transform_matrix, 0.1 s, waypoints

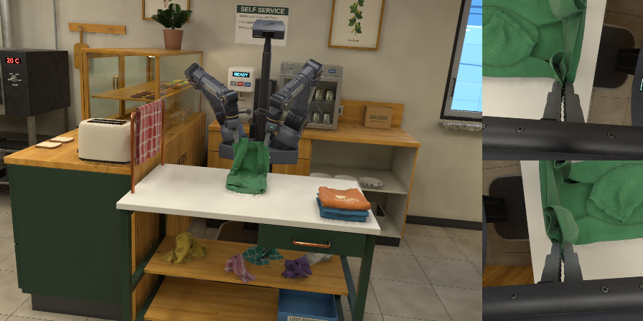R 420 -92 974, -13 21 -97, 99 4 -13, 4. L 413 55 973, -12 -21 -97, -99 -4 13, 3. Base. Camera 2509 166 1452, -96 -11 -27, -13 99 6
right matrix: -0.017 0.991 -0.132 0.420 0.978 0.044 0.206 -0.092 0.210 -0.126 -0.970 0.974; gripper: 0.004
left matrix: 0.062 -0.991 -0.120 0.413 -0.976 -0.035 -0.214 0.055 0.208 0.131 -0.969 0.973; gripper: 0.003
base: 0.000 0.000 0.000

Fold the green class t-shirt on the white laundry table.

right matrix: -0.025 0.995 -0.096 0.439 0.978 0.044 0.202 -0.091 0.206 -0.089 -0.975 0.967; gripper: 0.003
left matrix: 0.055 -0.995 -0.079 0.431 -0.976 -0.037 -0.213 0.056 0.209 0.089 -0.974 0.965; gripper: 0.001
